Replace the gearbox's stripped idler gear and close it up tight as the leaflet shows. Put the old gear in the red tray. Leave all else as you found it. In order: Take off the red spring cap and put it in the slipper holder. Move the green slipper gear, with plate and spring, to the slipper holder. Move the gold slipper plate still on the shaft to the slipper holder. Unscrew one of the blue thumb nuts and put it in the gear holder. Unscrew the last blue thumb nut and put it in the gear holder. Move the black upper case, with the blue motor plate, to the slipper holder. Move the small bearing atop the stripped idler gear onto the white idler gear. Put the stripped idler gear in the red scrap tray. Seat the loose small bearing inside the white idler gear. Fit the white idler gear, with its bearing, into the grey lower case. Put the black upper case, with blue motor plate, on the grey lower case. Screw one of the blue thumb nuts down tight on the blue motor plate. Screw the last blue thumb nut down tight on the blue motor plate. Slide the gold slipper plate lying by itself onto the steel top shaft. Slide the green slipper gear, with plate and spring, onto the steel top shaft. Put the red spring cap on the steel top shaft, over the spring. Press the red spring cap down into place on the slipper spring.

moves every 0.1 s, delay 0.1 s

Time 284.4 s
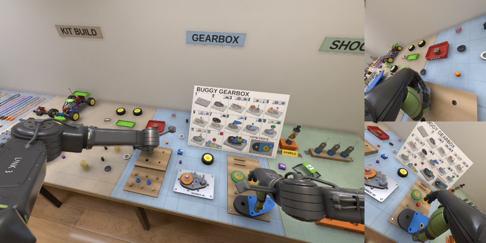C541 R560628312500600500520500598084t515497625i524596625m506597625r490540566l479539560e624558262 L459651374496600506555507417004t518467606i518440607m507456571r490460563l479460557e414572314

Lm500500497l500500498
Lt501494498m500500497r500500497l500500498
L500500499m500500497r500499497l500500498
hold
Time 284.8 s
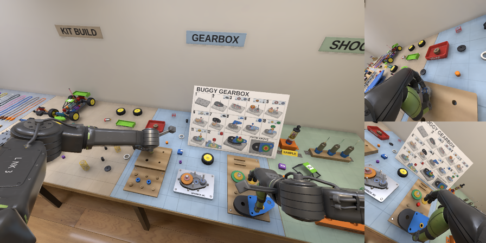C541 R560628312500600500520500598084t515497625i524596625m506597625r490540566l479539560e624558262 L459651374497600506555507417004t518467606i518440607m507456567r490460560l478460554e414572314

Lm500500497r500499498l500499498
hold
hold
L500498499m500499498r500499499l500499499
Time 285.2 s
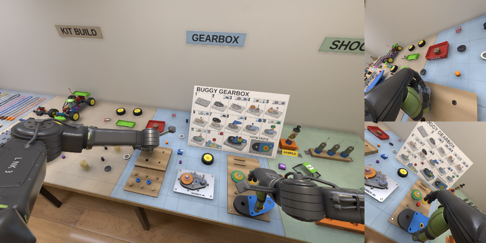C541 R560628312500600500520500598084t515497625i524596625m506597625r490540566l479539560e624558262 L459651374496600506555507417004t518467606i518440607m507456564r490459557l478459552e414572314

L500496499
L499493499501499501500
L499491499t500494497r500499499
L500489499
